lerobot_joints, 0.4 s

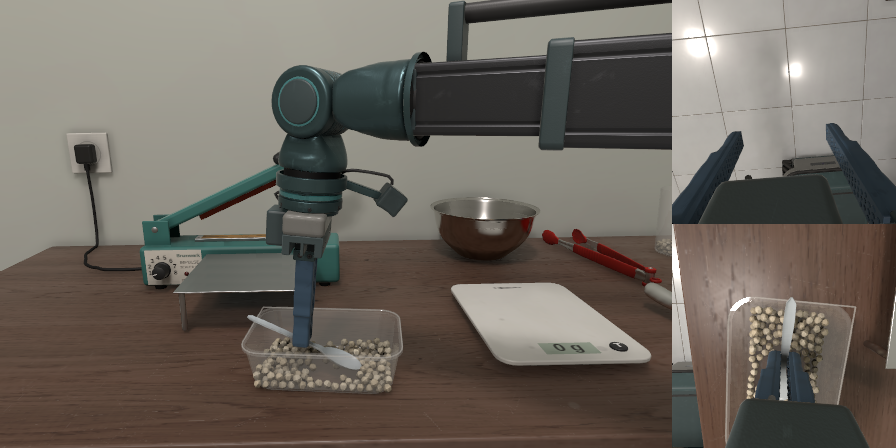R joints 28 77 77 2 -85 -22, 564 -429 48, 9 -1 -100, -10 -99 0, 6. L joints 0 203 139 0 -90 0, 793 169 47, 0 0 -100, 0 -100 0, 80. Torso joints 546. Camera 528 12 277, 0 -97 -24, -100 1 -2
{"right_j1.pos": 27.6, "right_j2.pos": 77.1, "right_j3.pos": 77.2, "right_j4.pos": 1.9, "right_j5.pos": -85.1, "right_j6.pos": -21.9, "right_grip.pos": 7, "left_j1.pos": 0.0, "left_j2.pos": 202.7, "left_j3.pos": 138.8, "left_j4.pos": 0.0, "left_j5.pos": -89.9, "left_j6.pos": 0.0, "left_grip.pos": 100, "t1.pos": 546.4}

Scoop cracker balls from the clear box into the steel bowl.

{"right_j1.pos": 25.7, "right_j2.pos": 103.3, "right_j3.pos": 103.3, "right_j4.pos": -2.2, "right_j5.pos": -96.8, "right_j6.pos": -20.1, "right_grip.pos": 0, "left_j1.pos": 0.0, "left_j2.pos": 202.8, "left_j3.pos": 138.9, "left_j4.pos": 0.0, "left_j5.pos": -89.9, "left_j6.pos": 0.0, "left_grip.pos": 100, "t1.pos": 546.4}
